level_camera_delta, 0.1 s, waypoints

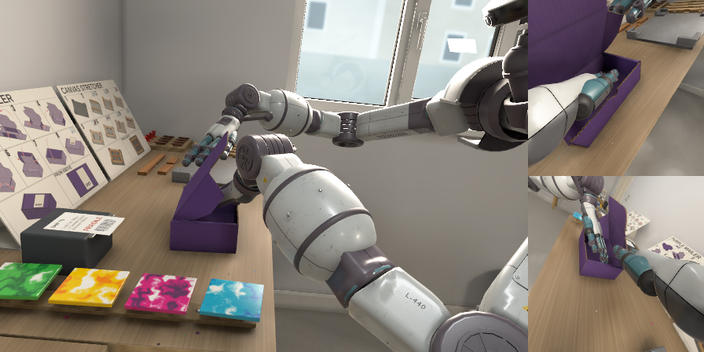R -104 309 1039, -9 98 -20, -42 -22 -88, 35, tips 73 128 92, 37 178 119, 6 189 126. L -17 381 804, 25 95 20, 85 -11 -51, 36, tips 72 -128 92, 38 -177 120, 6 -192 122. Base. Camera 1227, 3 28 96, 99 -10 0

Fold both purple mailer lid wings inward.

R499502500501498501499t500500500i503500500 L503515496495498488486t499499500i499500501m488525522 B500500500
